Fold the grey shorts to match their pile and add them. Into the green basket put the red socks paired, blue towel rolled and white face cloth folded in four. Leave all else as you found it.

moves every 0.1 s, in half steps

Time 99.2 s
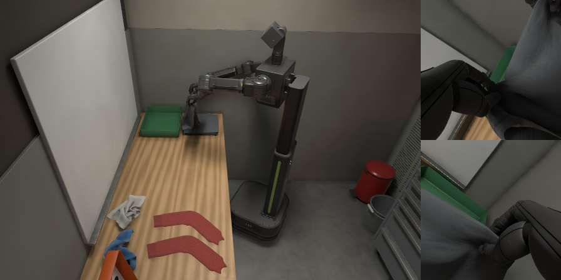C536 R471755749471596500405471509004t513527604i519543606m503543607r489537602l477540592e578700756 L470755706471596499585526453000t519456600i520446607m505459603r489460603l477457592e500676631

R540540500500500508500 L538540500500504508500
R540538498500500508500 L540538498500504508500e509528520
R542538498500500508500 L542538500498504508500
R544538498500500508500 L544538498498504508500
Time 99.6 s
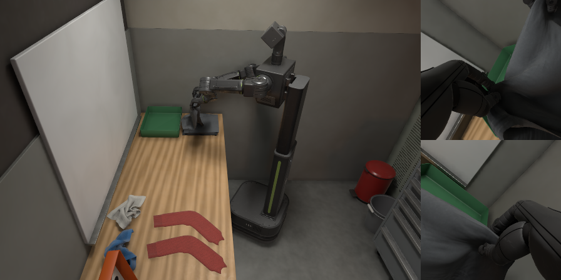C536 R477762750466594499406466509004t513527604i519543606m503544607r489537602l477540592e585707758 L476762706466594499582529451000t519456600i520446607m505459603r489460603l477457592e501681634

R544538500500500510500 L544536500500504508500e512542512
R544536498500500510500 L544536498500504508500e512550504
R544532498500500508500 L542532498500504508500e512548504
R540528498500500506500 L540528498e512546502
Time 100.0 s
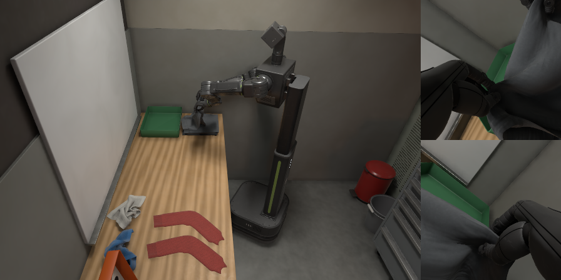C536 R484768750462592499408462509004t513527604i519543606m503544607r489537602l477540592e593714758 L483768706462592500580533449000t519456600i520446607m505459603r489460603l477457592e503688635

R534522497500500506500 L534522497500502506500e512542502
R526516499 L528518497500502504500e510536496
R516510497i495474485 Le506524496
hold
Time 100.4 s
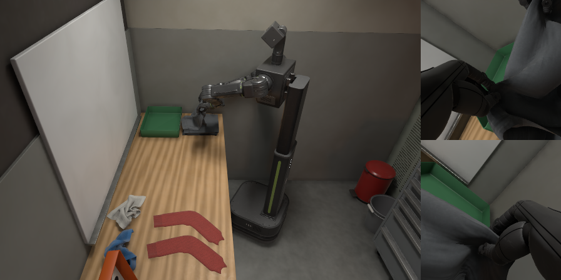C536 R488771750460591499409460509004t513527604i519543606m503544607r489537602l477540592e598717757 L487771706460591500578534448000t519456600i520446607m505459603r489460603l477457592e504694635

L502500498
R502498498
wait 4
R500498498
R498498498
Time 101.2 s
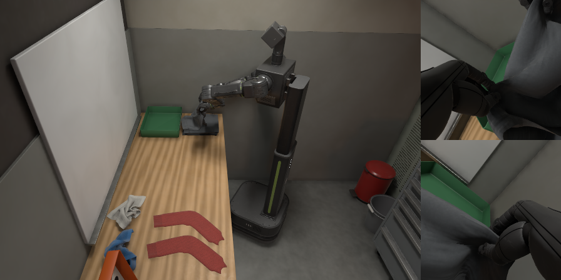C536 R488771750460592499409460509004t513527604i519543606m503544607r489537602l477540592e598718757 L487771706460592500578534448000t519456600i520446607m505459603r489460603l477457592e505694635

L500498496
R500498496
hold
hold
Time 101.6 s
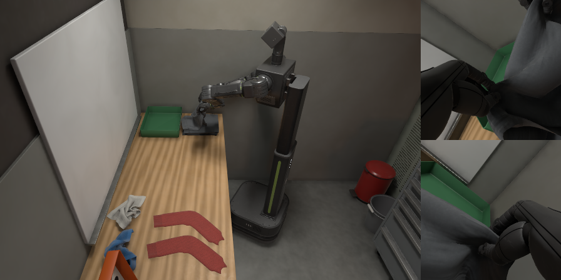C536 R488771750460592499409460509004t513527604i519543606m503544607r489537602l477540592e598718757 L487771706460592500578534448000t519456600i520446607m505459603r489460603l477457592e504694635

hold
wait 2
R494488498 L492488498
R484474497500500498500 L480476497500498498500
R470458497500500494500 L466458497500496494500
